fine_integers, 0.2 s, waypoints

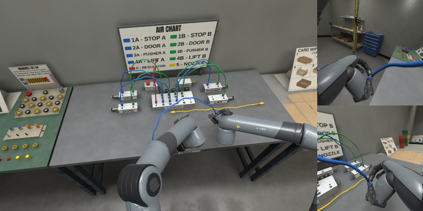R 650 -218 113, 65 13 -75, 33 -94 13, 1, tips 16 34 107, 25 57 109, 6 45 63, -14 43 56. L 544 157 114, 54 52 -67, 66 -75 -6, 0, tips 15 -35 107, 25 -57 109, 6 -45 63, -14 -43 56. Base. Camera 196 179 854, 63 -12 -77, -22 -97 -3
64951,-21775,11309,28813,5652,11119,82,1624,3371,10734,2485,5707,10901,560,4498,6332,-1355,4272,5642,54401,15740,11447,-24410,-8826,-10607,0,1483,-3472,10660,2485,-5713,10924,560,-4472,6322,-1353,-4253,5627,0,0,0

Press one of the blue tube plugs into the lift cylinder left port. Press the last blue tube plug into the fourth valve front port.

64939,-21883,11293,28811,5188,11175,0,2074,4420,10282,2385,4507,10099,560,4548,6183,-1355,4371,5493,54328,15589,11415,-23812,-9221,-10564,0,2283,-5173,9809,2385,-3863,9424,560,-4523,6267,-1348,-4305,5572,4,0,-2
